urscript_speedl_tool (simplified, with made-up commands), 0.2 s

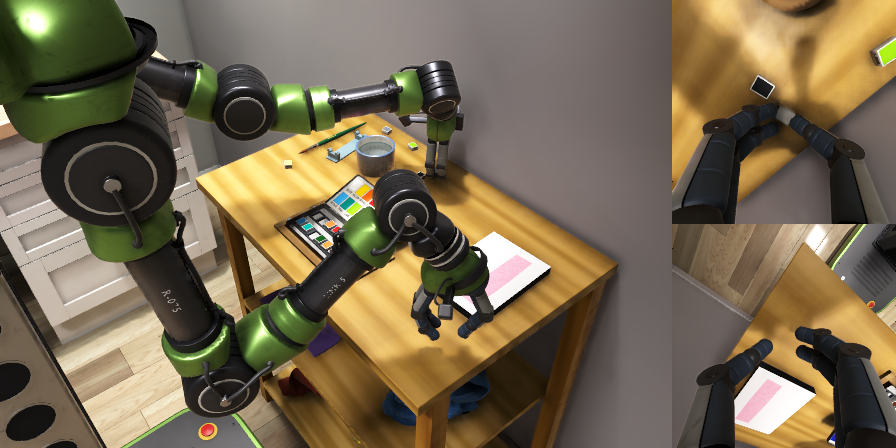R 124 709 588, 0 100 0, -98 0 21, 25, tips 0 -21 145, 12 21 147, -12 20 147. L 171 754 1054, 0 100 0, 33 0 95, 12, tips 0 15 145, 12 -16 147, -12 -12 146. Base. Camera 771, -4 65 76, 100 6 0

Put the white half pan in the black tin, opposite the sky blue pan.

right: speedl(in_tool([0.000, 0.000, 0.000, 0.00, 0.00, 0.00]), a=5)
right: rq_move(205)
right: set_thumb([0.000, 0.000, 0.000])
right: set_index([0.000, 0.000, 0.000])
right: set_middle([0.000, 0.000, 0.000])
left: speedl(in_tool([0.001, 0.002, -0.009, 0.00, 0.00, 0.00]), a=5)
left: rq_move(255)
left: set_thumb([0.000, 0.000, 0.000])
left: set_index([0.000, 0.006, -0.003])
left: set_middle([0.000, 0.005, -0.003])
set_base([0.000, 0.000, 0.00])
